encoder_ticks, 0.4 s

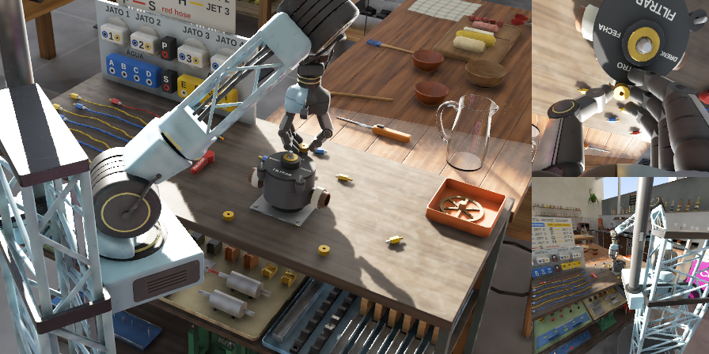R joints 17 46 56 106 -47 55 -77, 646 253 972, 0 -1 -100, -75 66 -1, 24, tips 0 -23 175, 30 20 178, 0 24 178, -30 19 177. Torso joints 519. Base. Camera -321 -1158 2010, 43 71 -56, 87 -50 4
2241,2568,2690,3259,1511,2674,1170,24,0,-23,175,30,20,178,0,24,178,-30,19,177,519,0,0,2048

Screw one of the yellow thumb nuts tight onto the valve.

2195,2522,2610,3261,1588,2633,1505,7,0,-6,168,30,11,174,0,9,173,-30,11,175,519,0,0,2048
